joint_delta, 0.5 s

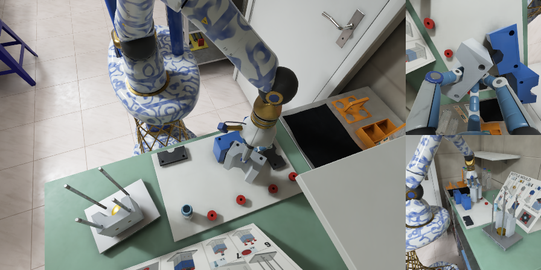R joints -4 27 33 103 -25 53 -82, 470 213 974, 8 -5 -100, -66 75 -9, 12, tips 0 -22 146, 1 8 144, -9 8 142. Torso joints 539. Base. Camera 671 -16 1535, -46 19 -87, 33 94 3

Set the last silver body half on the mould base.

R515402412470589579814510t500531482i472476468m525483479 B500500500
